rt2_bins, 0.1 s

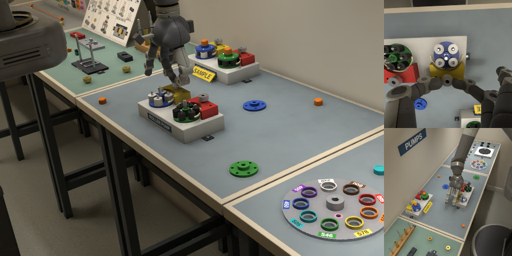R 479 74 85, 0 0 -100, 8 100 0, 18, tips 0 -23 158, 30 112 166, 0 18 160, -30 113 166. Base. Camera -175 -1113 602, 45 78 -44, 84 -54 -10

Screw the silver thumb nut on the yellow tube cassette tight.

0 128 128 128 128 128 82 249 128 128 128 128 128 128 128 128 128 128 128 128 128 128 128
